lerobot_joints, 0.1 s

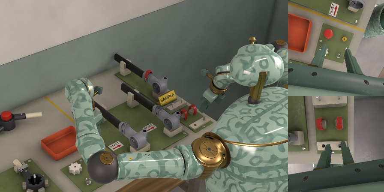R joints 111 49 -96 138 -137 98 50, 437 -160 71, 33 7 -94, 19 -98 0, 24. L joints 124 71 -94 97 -108 117 -94, 496 369 175, 2 -26 -97, -100 -9 0, 45. Torso joints 214. Base. Camera -529 1110 1249, 59 -56 -59, -66 -75 5
{"right_j1.pos": 110.8, "right_j2.pos": 49.3, "right_j3.pos": -96.5, "right_j4.pos": 138.1, "right_j5.pos": -137.4, "right_j6.pos": 98.3, "right_j7.pos": 49.8, "right_grip.pos": 22, "left_j1.pos": 123.6, "left_j2.pos": 70.6, "left_j3.pos": -94.0, "left_j4.pos": 97.5, "left_j5.pos": -108.1, "left_j6.pos": 117.1, "left_j7.pos": -94.1, "left_grip.pos": 41, "t1.pos": 214.0, "forward.pos": 0.0, "left.pos": 0.0, "turn_left.pos": 0.0}

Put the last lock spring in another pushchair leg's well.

{"right_j1.pos": 108.1, "right_j2.pos": 50.6, "right_j3.pos": -98.4, "right_j4.pos": 138.9, "right_j5.pos": -141.1, "right_j6.pos": 96.8, "right_j7.pos": 51.4, "right_grip.pos": 22, "left_j1.pos": 123.6, "left_j2.pos": 70.6, "left_j3.pos": -94.0, "left_j4.pos": 97.5, "left_j5.pos": -108.1, "left_j6.pos": 117.1, "left_j7.pos": -94.1, "left_grip.pos": 41, "t1.pos": 214.1, "forward.pos": 0.2, "left.pos": 0.1, "turn_left.pos": 0.0}
